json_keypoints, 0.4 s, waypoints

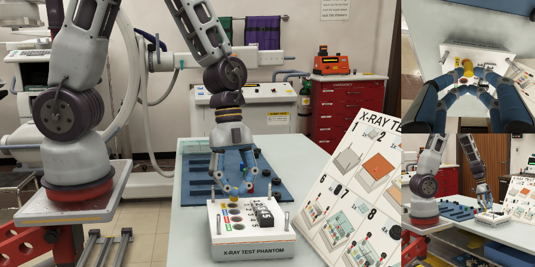R 649 -127 98, 5 -28 -96, 99 14 1, 14, tips 18 -14 147, 18 17 147, -18 5 143, -18 -7 144. Base. Camera 540 -774 405, 5 96 -26, 100 -6 -3
{"arm": {"points": [642.8, -93.1, 213.5, 632.0, -129.1, 98.2, 666.1, -124.1, 98.7], "thumb": [18.3, -13.8, 146.9], "index": [18.4, 16.6, 147.0], "middle": [-18.4, 4.6, 143.5], "ring": [-18.4, -6.9, 143.9]}, "base": [0.0, 0.0, 0.000]}

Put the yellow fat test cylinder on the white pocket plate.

{"arm": {"points": [639.4, -96.9, 208.6, 635.5, -131.7, 93.4, 655.3, -128.7, 93.5], "thumb": [18.3, -1.2, 141.8], "index": [18.4, -2.7, 139.1], "middle": [-18.4, -3.9, 139.3], "ring": [-18.4, 2.4, 139.4]}, "base": [0.0, -0.2, 0.000]}
